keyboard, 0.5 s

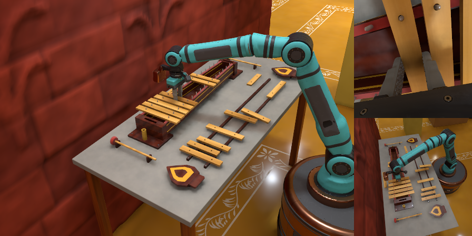R -46 937 1571, 0 100 -1, -59 -1 -81, 29. Base. Camera 1800, -3 56 83, 100 5 0

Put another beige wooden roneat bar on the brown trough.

> d1 w1 z15
